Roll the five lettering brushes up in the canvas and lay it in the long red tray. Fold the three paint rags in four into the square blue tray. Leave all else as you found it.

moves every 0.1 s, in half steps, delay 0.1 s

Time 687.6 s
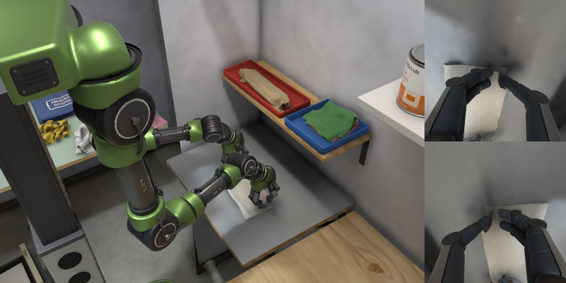C539 R525764490508600504412509453026t500477645i512521646m488521646e446699417 L502764537508600505586491551025t500522645i512482646m488479646e398699510

Rt500499500i500501500 Lt500501500i500496500
Li500499500
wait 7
R507492502t500491500i500509500m500509500 L504490505501500502500t500509500i500491500m500491500
R514482504501500502500t500483500i500517500m500517500 L508482510
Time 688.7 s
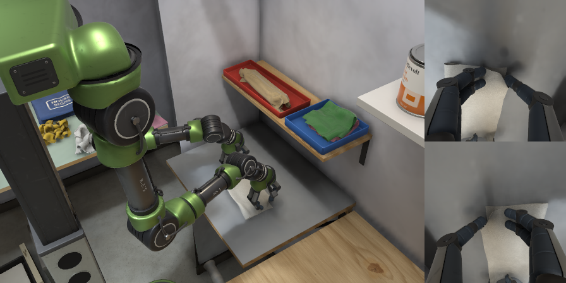C539 R525763490508600504412509453036t500473645i512526647m488526646e446699417 L502763538508600505586491551035t500527646i512474647m488474646e398699510

R517472505t500476500i500524500m500524500 L511472513
R512468504t500474500i500527500m500527500 L508468512
R507464502t500473500i500527500m500527500 L505464509
R503464501500502500500t500479500i500521500m500521500 L503464508498498501500
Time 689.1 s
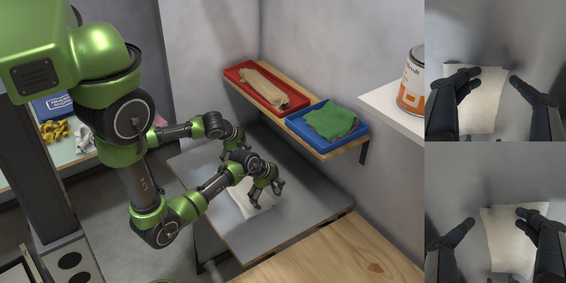C539 R528759491507600505412508453097t500442646i512556647m488556647e448699418 L504759540507600505586492551049t500534645i512467647m488467646e400699511

R498466505500508500500 L496470506
R488472508499518503500i500505499 L489478506
R477472514499530504500 L483482506499496503500
R471470519499538504500 L477484508
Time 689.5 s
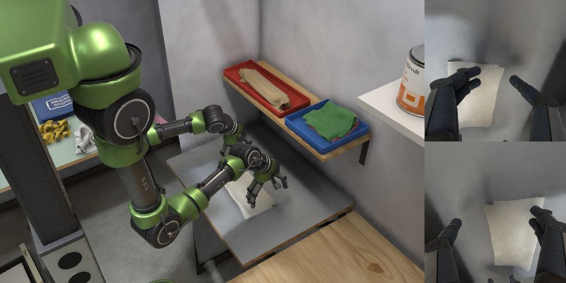C539 R527755492507600504409508458121t500430646i512568647m488568647e448699419 L503755540507600504585492552049t500534645i512467647m488467646e399699511

R467470522499544504500 L475484509499494503500
R467474522499546504500 L474484509499494503500
R471484521499546504500 L474484509499494503500
R473492520501546504500 L474484509499494503500
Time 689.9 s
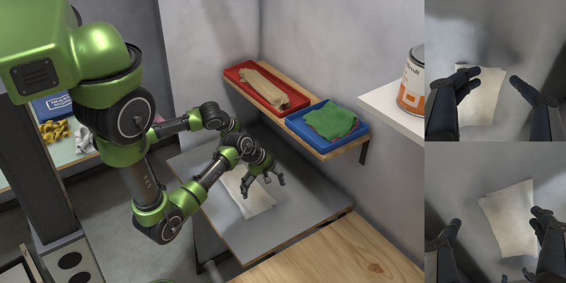C539 R522750495505600503402505481122t500430646i512568646m488568647e449699422 L499753542505600503584494554049t500534645i512467647m488467646e397699511

R477498519501546502500 L473484507499496503500
R479500518501548502500 L473484507499496503500
R479500518499548503500 L473486507499496503500
R479500520499546503500 L472488510497494503500
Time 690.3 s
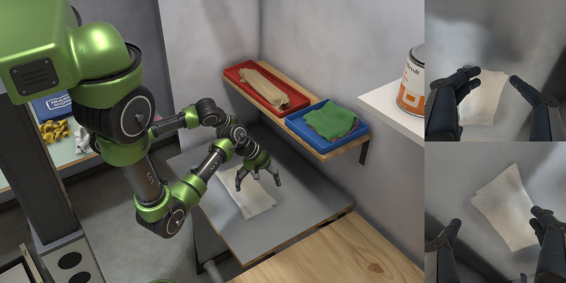C539 R519750498504600502400504507122t500430646i512568646m488568647e451698427 L495750543504600503582495557050t500534645i512467647m488467646e394699510

R479502518499546503500 L472488510499494503500
R479502518501546502500 L472490510499494503500
R481502517501546502500 L472490510499494503500
R479502518501546502500 L472492510
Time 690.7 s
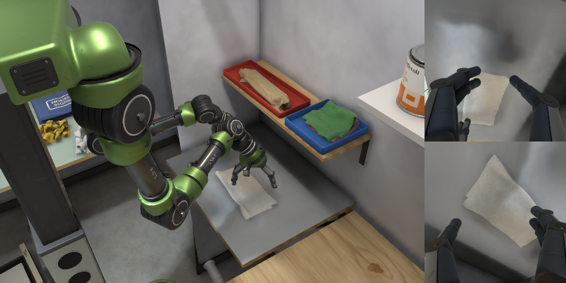C539 R516751501503600501405503532122t500430646i512568646m488568647e454697432 L491749545502600502581497559050t500534645i512467647m488467646e392699510

R481502517501546502500 L472492512499494503500
R481502517499548503500 L472494512
R479502518499548503500 L470494512499494503500
R479500518499546503500 L470496511
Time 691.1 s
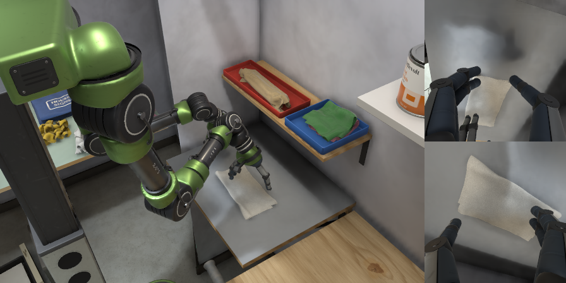C539 R513751504502600501417502556122t500430646i512568646m488568647e456695438 L487748547501600501579499562050t500534645i512467647m488467646e390700509

R479500518501546502500 L470496511498494501500
R481502517501546502500 L472496510
R481502517501544502500 L472496510499494503500
R482502515501542504500 L474496509
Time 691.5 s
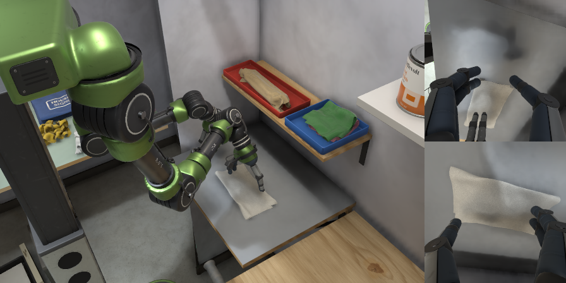C539 R510752508502600500434501575122t500430646i512568646m488568647e458693444 L482747549501600500577499564050t500534645i512467647m488467646e387700508

R485500512501534502500 L477498508
R488500508501528502500 L483498506500498500500
L491498503500498500500
hold
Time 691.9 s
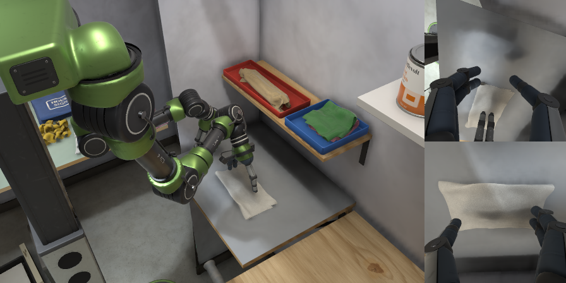C539 R507752510501600500450500586122t500430646i512568646m488568647e459692447 L479747551500600500576501565050t500534645i512467647m488467646e385700508

L497498499
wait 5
L499498496
hold
R499500496
hold
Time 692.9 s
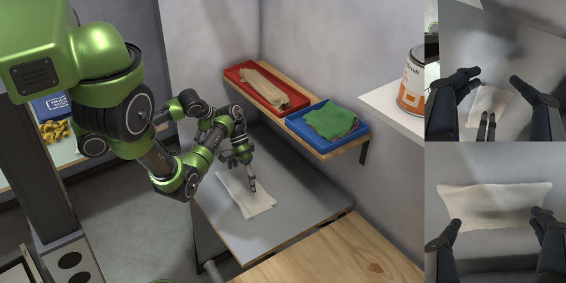C539 R507752510500600500451500587122t500430646i512568646m488568647e460691448 L478747551499600500576501566050t500534645i512467647m488467646e385700508

hold
R499514498500502500500
R500530500500504500500
R502546499
R503550501500504500500
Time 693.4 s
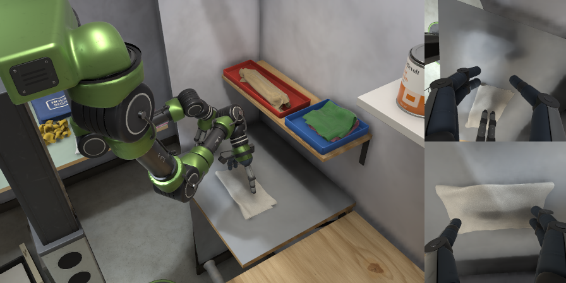C539 R507755510500600500452500588122t500430646i512568646m488568647e460691448 L478747551499600500576501566050t500534645i512467647m488467646e385700508

R503552501500504500500
R500548500501504502500
R499534498500504500500
R499518498
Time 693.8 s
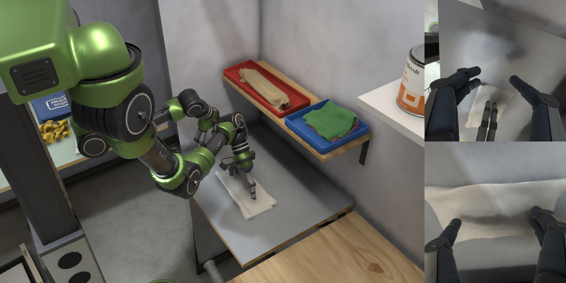C539 R508763510500600500454500589122t500430646i512568646m488568647e461690450 L478747551499600500576501566050t500534645i512467647m488467646e385700508

hold
hold
hold
hold
R499500498
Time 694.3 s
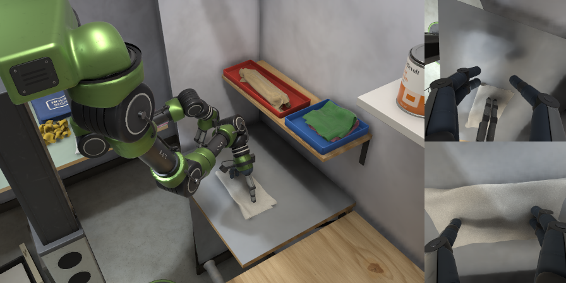C539 R508765510500600500455500589122t500430646i512568646m488568647e461690451 L478747551499600500576501566050t500534645i512467647m488467646e385700508

hold
hold
R499500498
R499502498
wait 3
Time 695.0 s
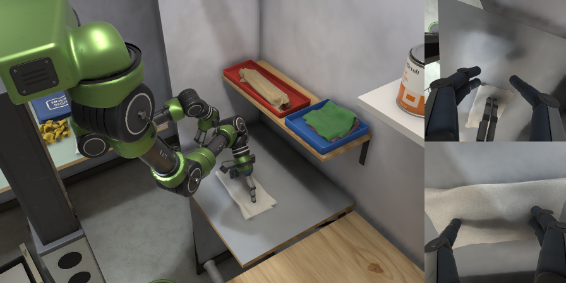C539 R508765510500600500455500589122t500430646i512568646m488568647e462690451 L478747551499600500576501566050t500534645i512467647m488467646e385700508

hold
R497500499
hold
R497502499
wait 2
R499500496500498500500
R499500496500492500500
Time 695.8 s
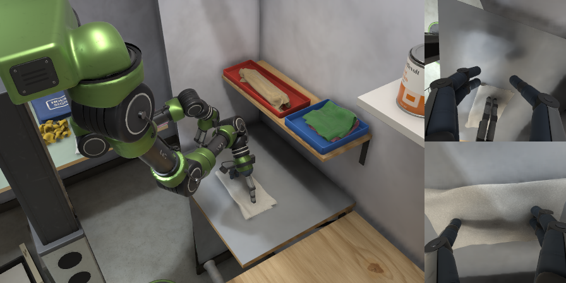C539 R508766510500600500455500589122t500430646i512568646m488568647e462690451 L478747551499600500576501566050t500534645i512467647m488467646e385700508

R499502496500484500500
R497504499500472500500
R497504497500464500500
R497502497500460500500
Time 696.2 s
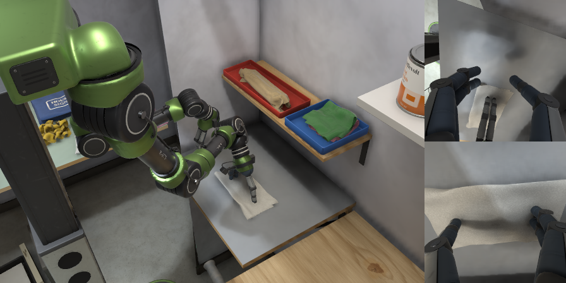C539 R508766510500600500447500585122t500430646i512568646m488569647e460690450 L478747551499600500576501566050t500534645i512467647m488467646e385700508

R497502497500458500500
R497502497500456500500t500501500
R497502497500456500500t500501499
R497502497500456500500
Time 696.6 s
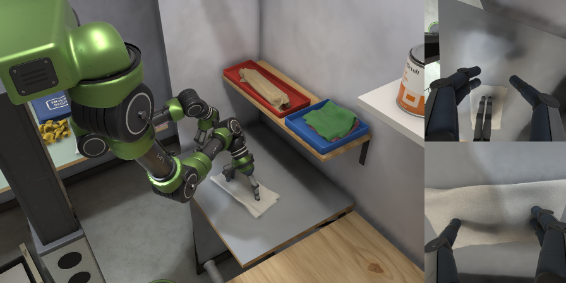C539 R507766510500600500427500568122t500430645i512569646m488569647e458692446 L478747551499600500576501566050t500534645i512467647m488467646e385700508

R497502497500456500500t500501500
R497502497500456500500
R497502497500456500500
R495502498500456500500
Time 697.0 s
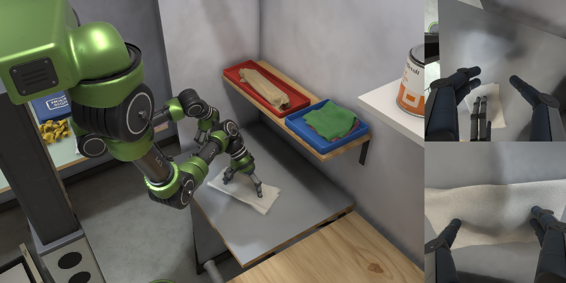C539 R507766510500600500414500552122t500430645i512569646m488569647e456694442 L478747551499600500576501566050t500534645i512467647m488467646e385700508

R495502498500456500500
R497502497500456500500
R497502497500456500500
R497504497500456500500
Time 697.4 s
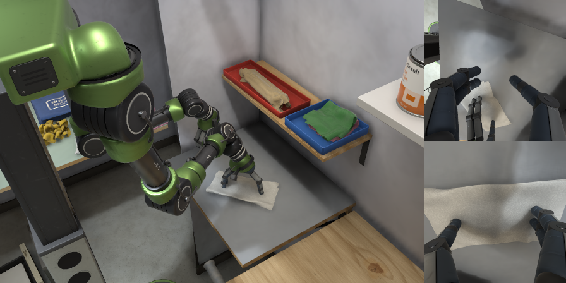C539 R507766510499600500404500527122t500430645i512569646m488569647e454696438 L478747551499600500576501566050t500534645i512467647m488467646e385700508

R497504497500456500500
R496502495502458499500t500501501
R496502495502456499500
R496504495500456500500
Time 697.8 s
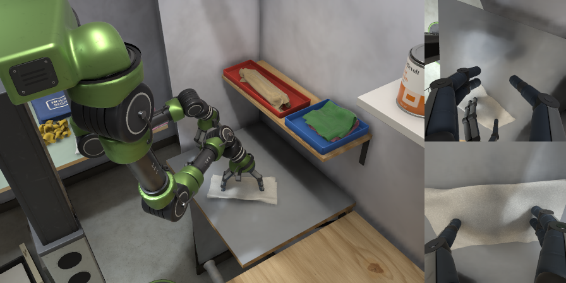C539 R507766510500600500400500507122t500430645i512569646m488569647e452697434 L478747551499600500576501566050t500534645i512467647m488467646e385700508

R495504498500456500500
R495502498500456500500
R495502498500456500500m500499500
R497504497500456500500t500502501i500500501
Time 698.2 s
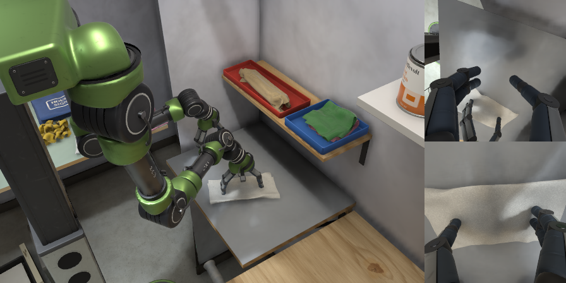C539 R506766510500600499402500483122t500430646i512569646m488569647e451698430 L478747551499600500576501566050t500534645i512467647m488467646e385700508

R497504497500458500500
R497502497500458500500t500502500
R497502497501462502500i500499500
R497504497501466502500
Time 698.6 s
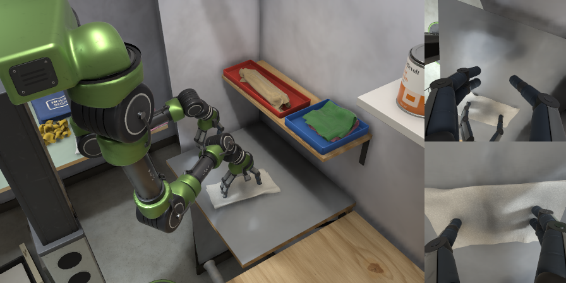C539 R506766510500600499408500460122t500431646i512570647m488568646e450698427 L478747551499600500576501566050t500534645i512467647m488467646e385700508

R497502497500474500500
R497502497500482500500i500499500
hold
hold
